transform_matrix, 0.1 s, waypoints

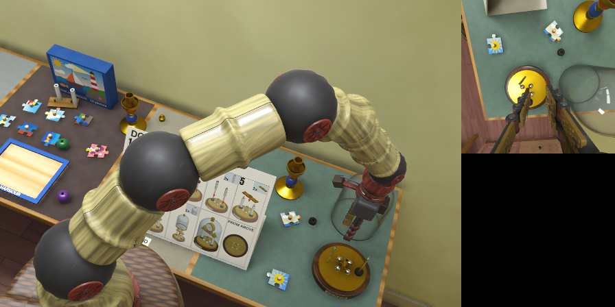R 398 -554 166, -1 0 -100, 97 -25 -1, 31. Base. Camera -265 -241 1245, 61 3 -79, 15 -98 9
matrix: 0.250 0.968 -0.008 0.398 0.968 -0.250 -0.004 -0.554 -0.006 -0.006 -1.000 0.166; gripper: 0.031
base: 0.000 0.000 0.000

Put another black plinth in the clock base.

matrix: -0.021 1.000 -0.001 0.453 1.000 0.021 -0.003 -0.501 -0.003 -0.001 -1.000 0.124; gripper: 0.038
base: 0.001 -0.001 0.000
